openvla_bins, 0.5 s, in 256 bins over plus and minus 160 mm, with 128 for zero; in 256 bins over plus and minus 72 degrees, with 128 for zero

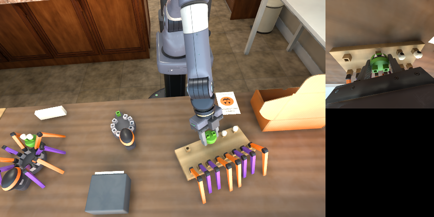R 177 109 689, 27 78 56, 81 -50 30, 48. Base. Camera 687, -7 -59 -80

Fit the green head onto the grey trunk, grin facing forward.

127 119 116 128 128 128 87 128 128 128
